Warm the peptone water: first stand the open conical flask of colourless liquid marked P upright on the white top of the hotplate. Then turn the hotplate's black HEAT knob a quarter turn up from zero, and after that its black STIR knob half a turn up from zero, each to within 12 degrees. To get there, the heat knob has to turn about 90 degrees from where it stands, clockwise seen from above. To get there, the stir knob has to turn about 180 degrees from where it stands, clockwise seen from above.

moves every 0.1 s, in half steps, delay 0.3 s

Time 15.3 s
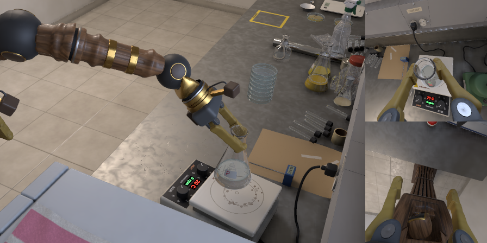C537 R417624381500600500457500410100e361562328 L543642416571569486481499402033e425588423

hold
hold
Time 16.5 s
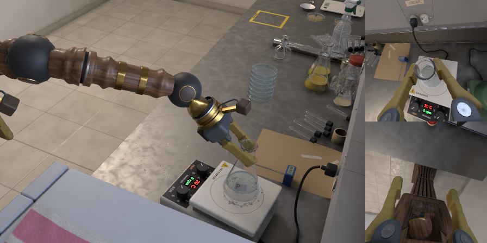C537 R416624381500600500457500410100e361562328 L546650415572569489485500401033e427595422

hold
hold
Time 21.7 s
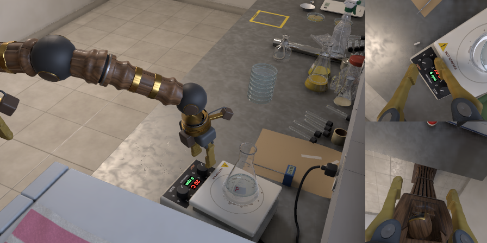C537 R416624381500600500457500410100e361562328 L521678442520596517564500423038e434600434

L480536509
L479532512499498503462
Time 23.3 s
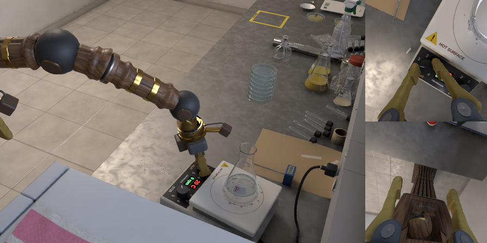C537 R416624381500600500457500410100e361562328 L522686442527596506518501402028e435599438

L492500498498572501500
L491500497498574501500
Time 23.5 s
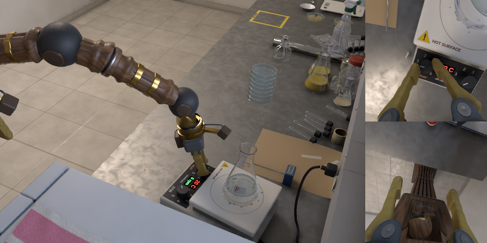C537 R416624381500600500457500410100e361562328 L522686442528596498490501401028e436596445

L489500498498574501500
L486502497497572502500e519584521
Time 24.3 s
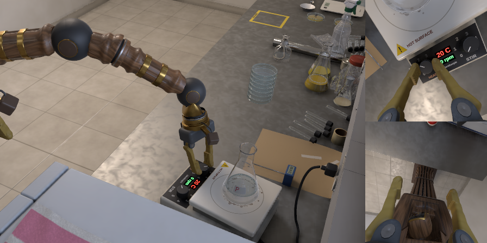C537 R416624381500600500457500410100e361562328 L522686442518596479424501435028e438601457

hold
L482504498499498503510
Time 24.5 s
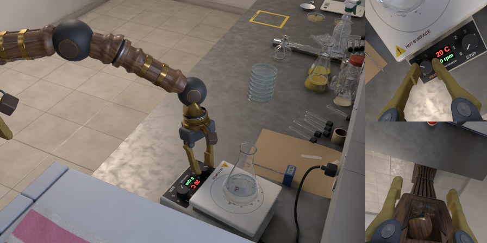C537 R416624381500600500457500410100e361562328 L522686442518596479423501437028e438602457

hold
hold
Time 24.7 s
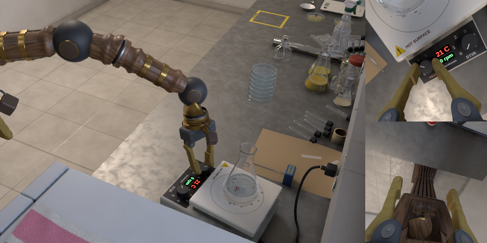C537 R416624381500600500457500410100e361562328 L522686442518596479423501437028e438602457

hold
L481496504
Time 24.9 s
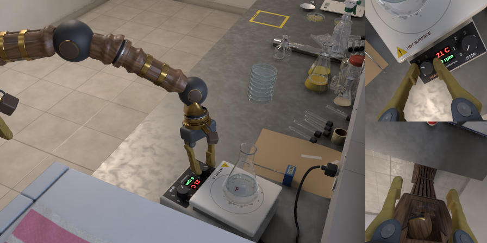C537 R416624381500600500457500410100e361562328 L522686441518596479423500437038e438602457

L482478502
L482454498501494502500
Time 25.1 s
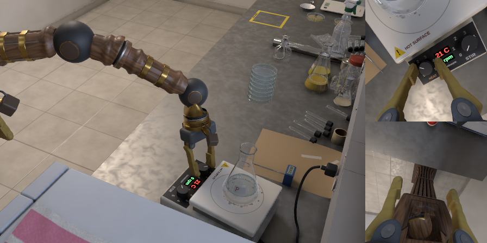C537 R416624381500600500457500410100e361562328 L522687441517596479423500436038e438602457

L472434483507468510500
L456428464512436518509
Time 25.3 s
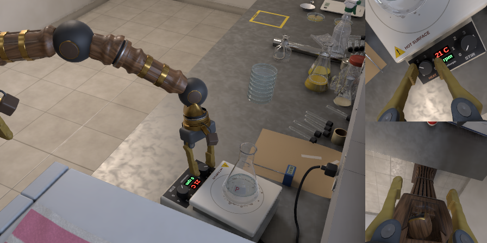C537 R416624381500600500457500410100e361562328 L522686441517596479423500436038e438602457

L436454435518410529500
L419486417518398534511
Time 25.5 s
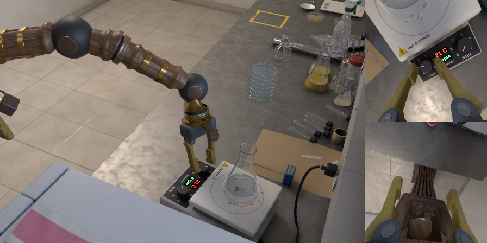C537 R416624381500600500457499410100e361562328 L521680441518597481427500432038e437597456

L415510418515406536500
L422520435510420532500
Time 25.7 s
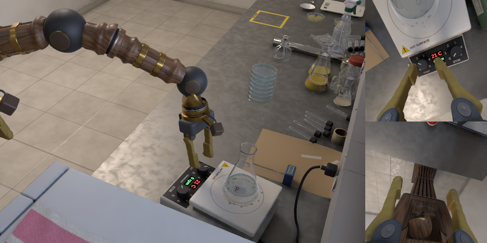C537 R416624381500600500457499410100e361562328 L518674436515598489446499416047e435592448

L439526464506448523500
L456536489
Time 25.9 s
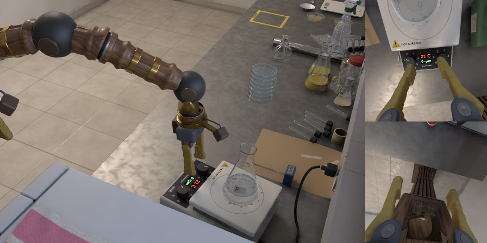C537 R416624381500600500457500410100e361562328 L514673429510599496467499406050e434591443

L469534504
L475528510
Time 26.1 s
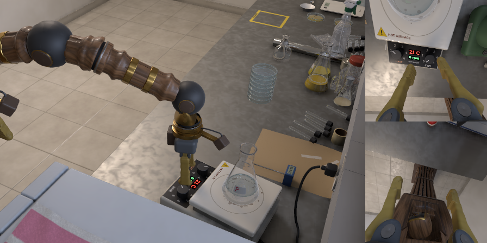C537 R416624381500600500457500410100e361562328 L509674422501600500492500400050e432594434

L476518511
hold
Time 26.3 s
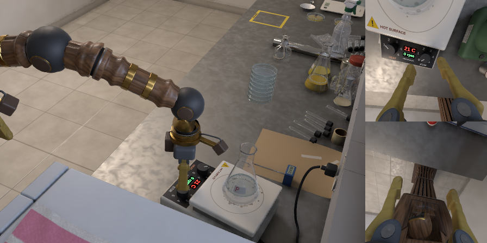C537 R416624381500600500457500410100e361562328 L508676421500600500496500400050e432595434

hold
hold
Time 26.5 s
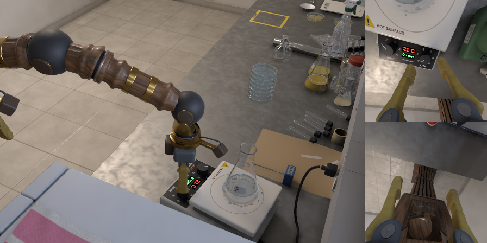C537 R416624381500600500457500410100e361562328 L508678421500600500496500400050e433597434

L476524511499498503496
L477538513
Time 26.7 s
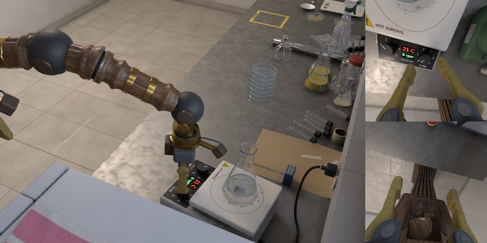C537 R416624381500600500457500410100e361562328 L508678421500600500496500400050e433597434

L477548513
L478548510501500504500
L478542510
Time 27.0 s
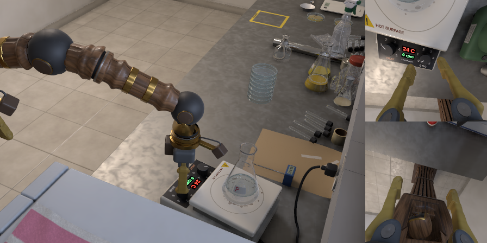C537 R416624381500600500457500410100e361562328 L508679421500600500496500400047e433597434

L477534509
L477524509
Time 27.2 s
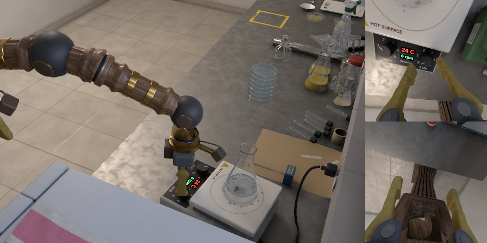C537 R416624381500600500457500410100e361562328 L508683422499600500496500400046e434600434

hold
hold
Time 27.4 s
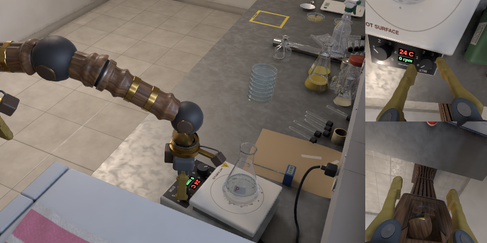C537 R416624381500600500457500410100e361562328 L508686422499600500495500400046e434602434

L475508510499498503460
L475508510501498504460
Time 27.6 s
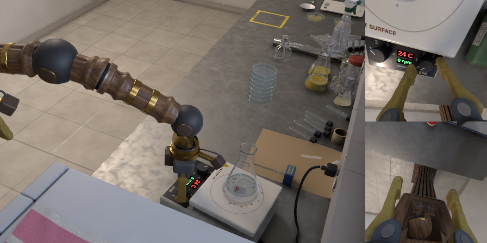C537 R416624381500600500457500410100e361562328 L508687422499600500495500400046e435602434

L475506510501498504460
L475508510502498503471
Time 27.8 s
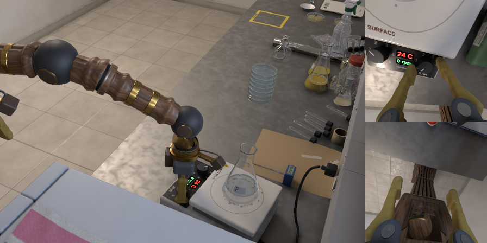C537 R416624381500600500457500410100e361562328 L508688422499600500495500400046e435603434

L475508510502502503500
L475508510501518504500
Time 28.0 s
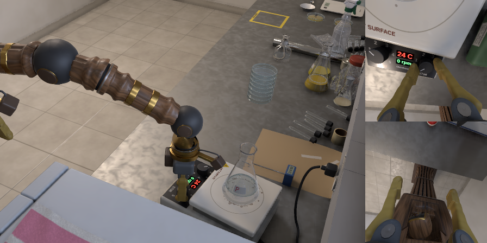C537 R416624381500600500457500410100e361562328 L508688422500600500495500400030e435602434

L475508510501540504500
L475508510501568504500
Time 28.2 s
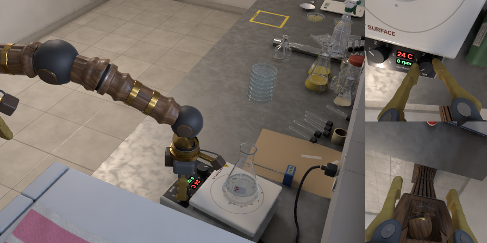C537 R416624381500600500457500410100e361562328 L508688422499600500495500400029e435603434

L475508510499592503500
L474508508499606503500
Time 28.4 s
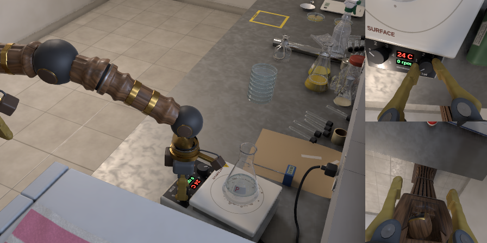C537 R416624381500600500457500410100e361562328 L508688422500600500492500400029e435603434

L474508508499612503500
L474508508499614503500
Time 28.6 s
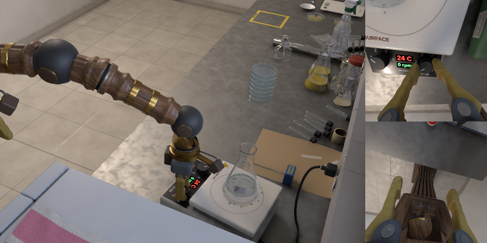C537 R416624381500600500457500410100e361562328 L508688422499600500474500403029e435603435

L474508508499616503500e514560503
L473508506499616503500
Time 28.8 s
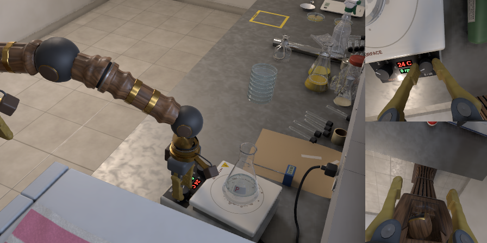C537 R416624381500600500457500410100e361562328 L508688422500600500445500416029e435602436

L473508506501616504500
L473508506501614504500
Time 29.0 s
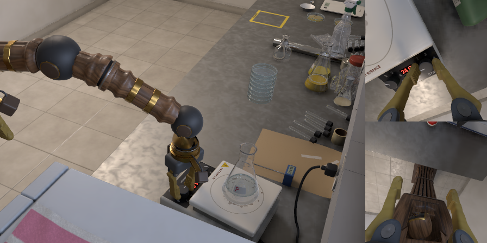C537 R417624381500600500457500410100e361562328 L508688422500600500420500440029e435601437

L472508505499614503500
L472508505498614504500
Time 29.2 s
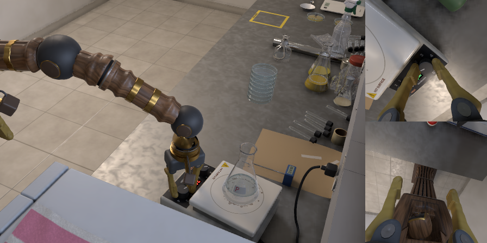C537 R417624381500600500457500410100e361562328 L508688422500600500402500480029e436601438

L472508505498616504500
L470508506498616504500
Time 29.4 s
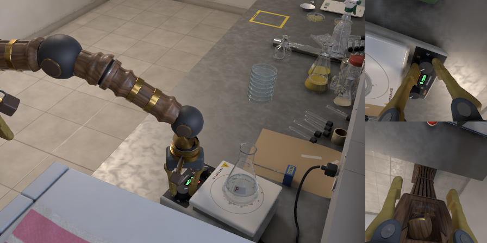C537 R416624381500600500457500410100e361562328 L508688422500600500401500514029e436601439

L470508506498616504500
L469508504498616504500
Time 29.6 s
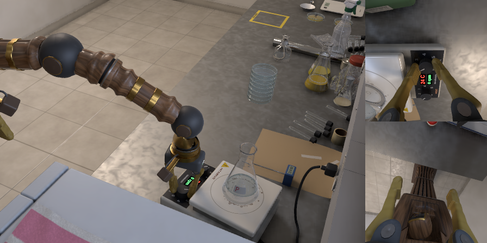C537 R417624381500600500457500410100e361562328 L508688422500600500408500539029e436601440

L469508504499612506500
L469508504499596506500e505564489
